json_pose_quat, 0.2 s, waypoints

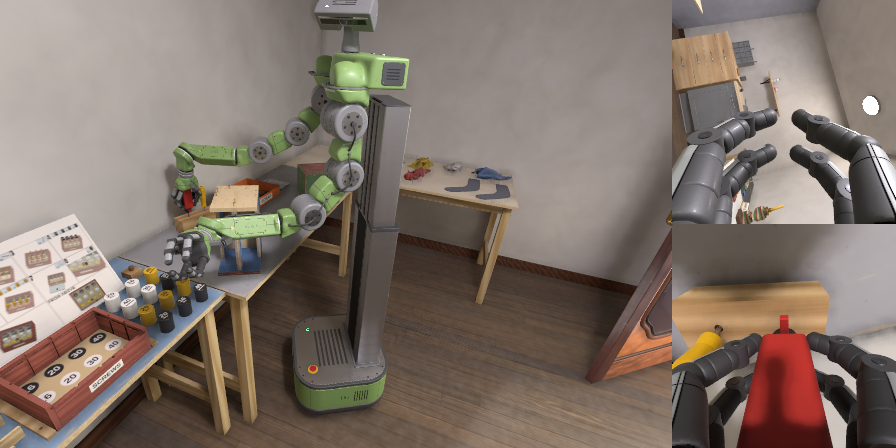R 687 -286 938, 15 -18 -97, 76 66 -1, 35, tips 19 -25 146, 18 26 146, -18 26 146, -18 -25 146. L 506 561 1172, 8 97 21, 17 -22 96, 11, tips 18 14 147, 18 -14 146, -18 -14 147, -18 14 146. Base. Camera 299 1227 1620, -18 -87 -47, -98 17 5
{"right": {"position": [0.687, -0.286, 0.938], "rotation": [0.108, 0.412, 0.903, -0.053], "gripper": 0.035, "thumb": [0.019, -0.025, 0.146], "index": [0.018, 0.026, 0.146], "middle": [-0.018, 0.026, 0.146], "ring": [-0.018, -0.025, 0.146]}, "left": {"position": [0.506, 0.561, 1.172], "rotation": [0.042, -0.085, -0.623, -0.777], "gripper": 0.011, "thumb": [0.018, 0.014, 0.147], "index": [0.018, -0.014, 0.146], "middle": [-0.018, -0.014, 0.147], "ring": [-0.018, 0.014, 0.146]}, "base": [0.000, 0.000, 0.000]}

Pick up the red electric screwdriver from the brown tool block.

{"right": {"position": [0.687, -0.285, 0.967], "rotation": [0.109, 0.412, 0.903, -0.053], "gripper": 0.020, "thumb": [0.018, 0.004, 0.133], "index": [0.018, -0.015, 0.126], "middle": [-0.018, -0.016, 0.125], "ring": [-0.018, 0.015, 0.126]}, "left": {"position": [0.505, 0.561, 1.172], "rotation": [0.042, -0.085, -0.623, -0.776], "gripper": 0.012, "thumb": [0.018, 0.014, 0.146], "middle": [-0.018, -0.014, 0.146], "ring": [-0.018, 0.014, 0.147]}}
